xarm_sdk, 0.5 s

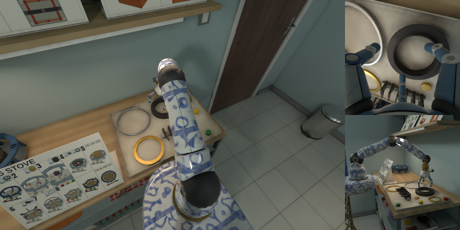R 644 -108 882, 8 25 -97, -31 -92 -26, 105, tips 0 -61 146, 52 30 146, -52 30 146. Base. Camera 7 117 1600, 55 -28 -79, -46 -89 0
arm.set_servo_cartesian([643.5, -108.4, 882.2, -165.0, 0.4, -18.5])
arm.set_gripper_position(626)
arm.move_thumb(0.0, -60.9, 146.5)
arm.move_index(52.2, 30.0, 146.3)
arm.move_middle(-51.9, 29.8, 146.1)
base.move(0.0, 0.0, 0.0)

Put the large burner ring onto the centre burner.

arm.set_servo_cartesian([644.3, -110.5, 857.9, -165.0, 0.4, -18.5])
arm.set_gripper_position(632)
arm.move_thumb(0.0, -61.0, 146.4)
arm.move_index(53.3, 30.5, 146.1)
arm.move_middle(-52.9, 30.2, 145.9)
